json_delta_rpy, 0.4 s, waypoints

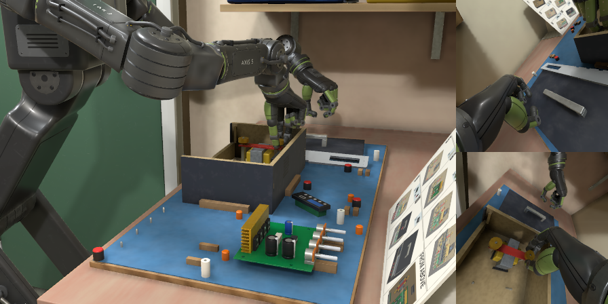R 477 1 90, 0 1 -100, 40 92 1, 15, tips 13 31 125, 24 61 126, 6 60 126, -10 40 62, -21 39 56. L 582 240 86, 13 -12 -98, -75 63 -17, 11, tips 18 -28 106, 18 -66 108, 6 -43 74, -10 -40 66, -22 -39 60. Base. Camera 501 -1087 390, -12 95 -29, 99 12 -1

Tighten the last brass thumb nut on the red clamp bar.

{"right": {"position": {"x": -0.2, "y": 1.1, "z": 0.8}, "rotation": {"roll": 0.3, "pitch": 0.0, "yaw": -22.9}, "grip": 0.21, "thumb": {"thumb_x": 0.5, "thumb_y": -3.4, "thumb_z": 0.2}, "index": {"index_x": 0.2, "index_y": 3.0, "index_z": 0.2}, "middle": {"middle_x": 0.0, "middle_y": 2.9, "middle_z": 0.2}, "ring": {"ring_x": 0.0, "ring_y": 0.0, "ring_z": 1.1}, "little": {"little_x": 0.4, "little_y": -0.1, "little_z": -0.1}}, "left": {"position": {"x": 0.0, "y": -0.2, "z": 0.2}, "thumb": {"thumb_x": 0.0, "thumb_y": 0.1, "thumb_z": 0.0}, "index": {"index_x": 0.4, "index_y": 0.7, "index_z": -0.1}, "middle": {"middle_x": 0.0, "middle_y": -0.1, "middle_z": 0.2}, "ring": {"ring_x": 0.0, "ring_y": -0.1, "ring_z": -0.1}, "little": {"little_x": 0.2, "little_y": 0.0, "little_z": 0.0}}}
